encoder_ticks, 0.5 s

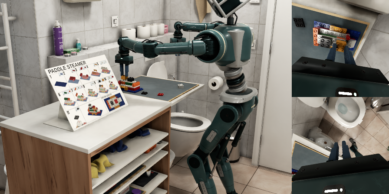R joints 95 45 -92 76 -87 93 -111, 548 -296 1033, -1 -1 -100, -62 -79 1, 12. L joints 85 31 -83 56 -96 91 -62, 606 264 980, 0 0 -100, 100 6 0, 25. Torso joints 429. Base. Camera -767 1927 1506, 56 -77 -30, -81 -59 0
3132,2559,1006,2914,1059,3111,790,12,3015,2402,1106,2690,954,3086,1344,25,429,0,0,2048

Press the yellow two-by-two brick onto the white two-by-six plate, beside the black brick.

3131,2554,1005,2907,1059,3111,789,12,2992,2394,1100,2671,950,3068,1334,0,429,0,0,2048
